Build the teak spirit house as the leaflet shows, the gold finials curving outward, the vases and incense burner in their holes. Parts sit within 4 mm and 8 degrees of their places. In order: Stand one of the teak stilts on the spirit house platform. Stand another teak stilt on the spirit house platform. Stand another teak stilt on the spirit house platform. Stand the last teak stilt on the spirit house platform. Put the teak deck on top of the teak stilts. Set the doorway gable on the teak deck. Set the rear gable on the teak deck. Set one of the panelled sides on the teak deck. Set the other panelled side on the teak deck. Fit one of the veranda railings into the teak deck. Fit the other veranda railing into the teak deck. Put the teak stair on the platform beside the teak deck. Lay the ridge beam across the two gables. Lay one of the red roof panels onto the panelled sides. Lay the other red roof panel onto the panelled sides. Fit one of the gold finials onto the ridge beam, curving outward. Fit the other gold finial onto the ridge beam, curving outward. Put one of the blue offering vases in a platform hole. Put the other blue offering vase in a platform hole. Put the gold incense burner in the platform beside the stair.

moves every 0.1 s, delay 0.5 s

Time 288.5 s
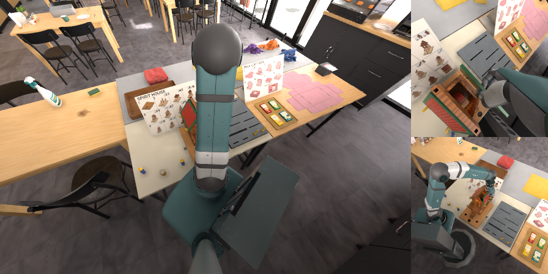C558 R498636399448580468568560541000t520562613i523575596m505577601e505536322 E449558

R499510499
R496507498500499500500
R493503496500498500500
R492501496500498500500
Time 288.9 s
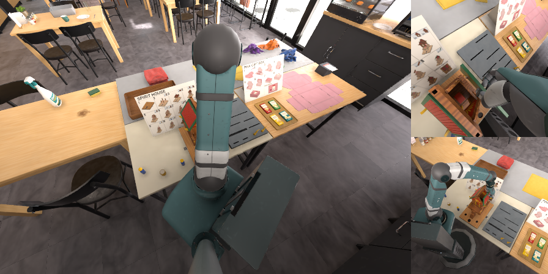C558 R497641400448580468568561541000t520562613i523575596m505576601e505537325 E449558

R493501496
R496501498500499500500
hold
hold
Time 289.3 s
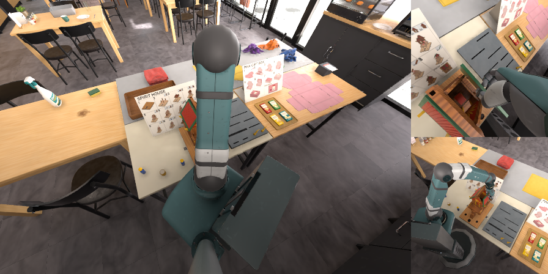C558 R496644399449580468568561541000t521562613i523574596m505576601e504538326 E449558

Rt498492505i500499500m500499500
Rt495480510
Rt495475510
Rt497484506i500501500m500501500
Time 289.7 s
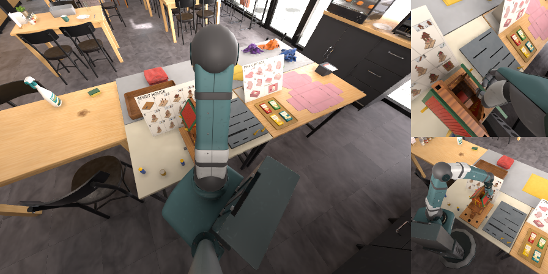C558 R494645398449580467567560543000t521562613i523575595m505577601e503537325 E449558

Rt500500501
Rt501509498
Rt502509497
Rt501506498
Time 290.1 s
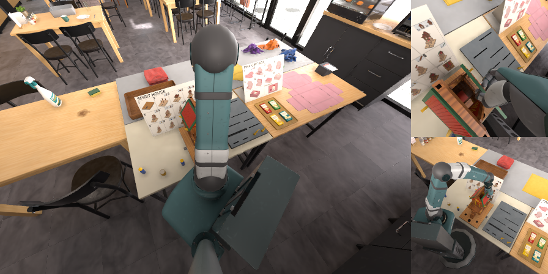C558 R494645398449580467567561543009t519551619i523574596m505576601e503537325 E449558

hold
hold
R496501498
R492501496
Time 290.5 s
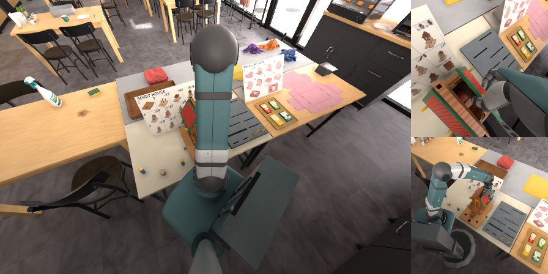C558 R494645398449580467567561543014t518546622i523575596m505577601e503537325 E449558

R489501495
R489500495
R492495496
R495490497
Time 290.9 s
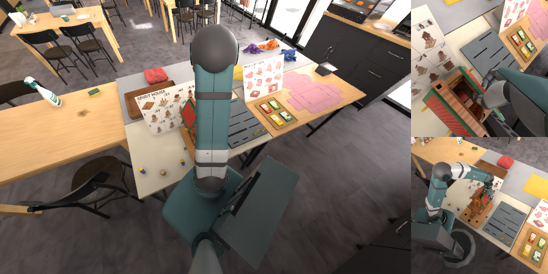C558 R493645397449580467567561543011t518550620i523575596m505577601e503537325 E449558

R496488498
R497488499
R498487499
R498488499t499498501
